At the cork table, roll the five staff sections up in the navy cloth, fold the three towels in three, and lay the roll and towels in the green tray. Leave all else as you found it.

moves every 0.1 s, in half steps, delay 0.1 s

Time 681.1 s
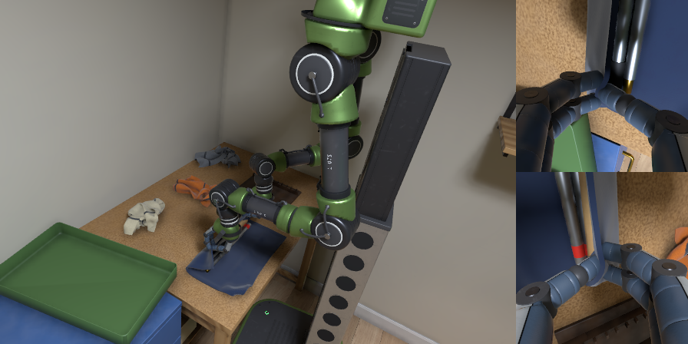C531 R514709513463590522422457546000t500494643i512506645m488506645e600635540 L486709464464591522578542454000t500505641i512493644m488493644e563633415

R525518491504500507500 L524518484503500508500
R525522491504500507500 L521522484504500507500
R523524491504500507500 L518524487503500506500
R521526493 L517526489503500506500
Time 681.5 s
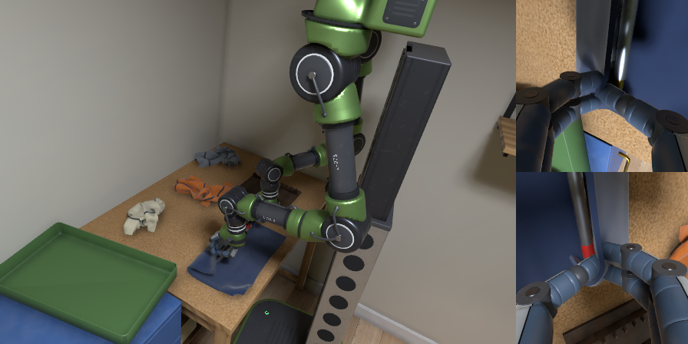C531 R518712511459588524424453545000t500494643i512506645m488506645e602634544 L490712462459588524576547455000t500505641i512493644m488493644e568630411

R518528493503500506500 L516528490503500506500
R516530496503500506500 L513528490503500506500
R514528497 L510526493503500506500
R513526499503500503500 L508524494
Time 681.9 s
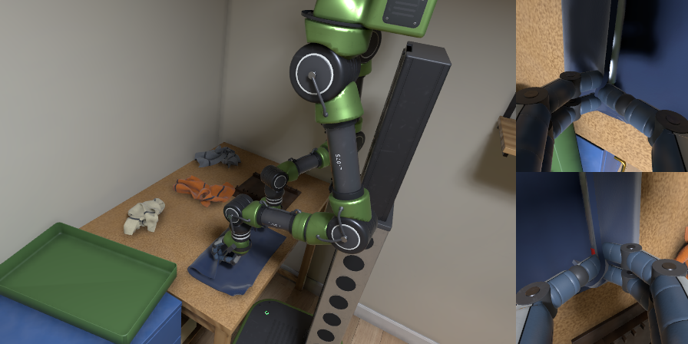C531 R521717509456586526426449544000t500494643i512506645m488506645e602634546 L492717460457586526574551456000t500505641i512493644m488493644e570629409

R508520500 L506520494503500503500
R506514500501500501500 L503514497
hold
hold
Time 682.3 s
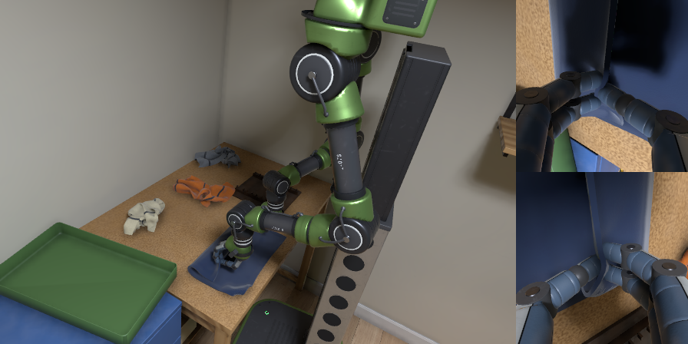C531 R522720508454585527427447543000t500494643i512506645m488506645e601634547 L493720460455585527573553456000t500505641i512493644m488493644e571628409

L499500499
hold
hold
hold
